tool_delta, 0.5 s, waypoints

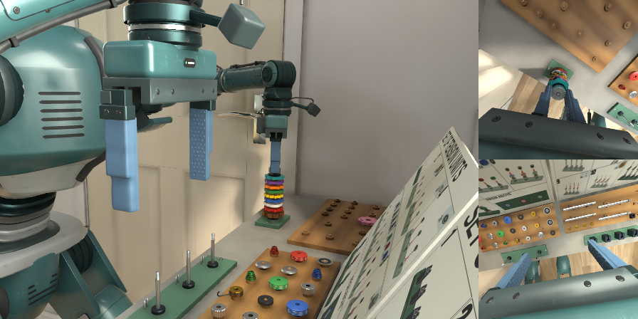R -65 91 370, 0 100 0, -41 0 -91, 110. L 86 190 923, -1 100 0, -10 0 -100, 26. Base. Camera 326, 0 19 98, 100 -2 0

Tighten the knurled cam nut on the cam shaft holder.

R500500500 L500500500500499575515 B500500500
